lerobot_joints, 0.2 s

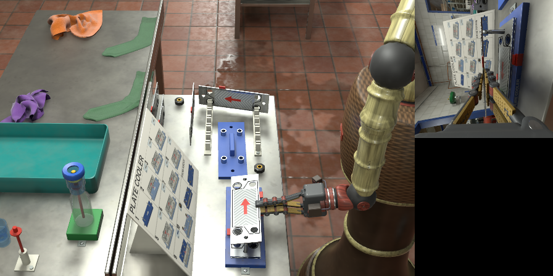R joints -65 30 85 66 -119 81 92, 443 322 943, 98 7 -17, -17 -1 -99, 4. Torso joints 415. Base. Camera 467 1456 2160, 9 -76 -65, -99 -10 -1
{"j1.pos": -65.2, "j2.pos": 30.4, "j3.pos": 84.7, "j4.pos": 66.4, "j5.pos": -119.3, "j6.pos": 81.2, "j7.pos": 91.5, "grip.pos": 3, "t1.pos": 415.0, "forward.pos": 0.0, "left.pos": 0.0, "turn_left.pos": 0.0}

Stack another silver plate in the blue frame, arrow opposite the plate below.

{"j1.pos": -65.0, "j2.pos": 34.0, "j3.pos": 83.7, "j4.pos": 64.7, "j5.pos": -119.5, "j6.pos": 80.1, "j7.pos": 92.1, "grip.pos": 0, "t1.pos": 414.8, "forward.pos": -0.1, "left.pos": 0.0, "turn_left.pos": 0.0}
